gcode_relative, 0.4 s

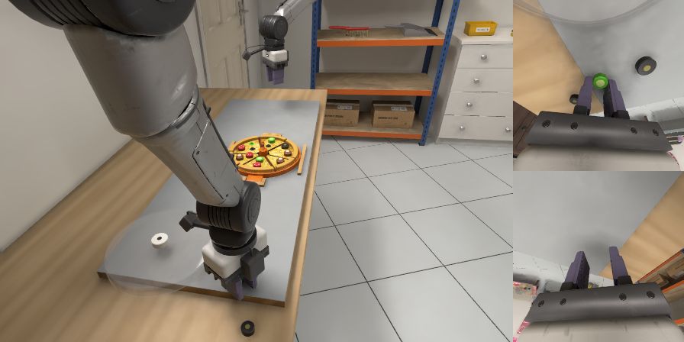R 208 -341 127, 0 0 -100, 64 -77 0, 35. L 84 464 33, 0 0 -100, -49 -87 0, 21. Base. Camera -70 800 495, 26 -80 -54, -96 -27 -6

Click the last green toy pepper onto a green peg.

T2 G91 G1 X0.1 Y-0.2 Z12.4 A-0.1 B0.0 C-0.3 S11.7
